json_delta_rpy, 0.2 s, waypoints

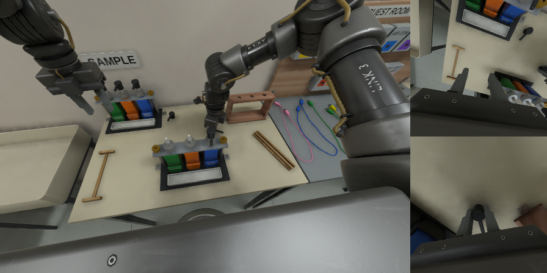R 504 -106 821, 0 0 -100, 87 -50 0, 25. L 469 253 1036, 0 1 -100, 10 -100 -1, 45. Base. Camera 122 -11 1316, 58 -9 -81, -15 -99 0

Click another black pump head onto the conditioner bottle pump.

{"right": {"position": {"x": -0.8, "y": 0.2, "z": 21.8}, "rotation": {"roll": 0.0, "pitch": 0.0, "yaw": -2.5}, "grip": 0.16}}
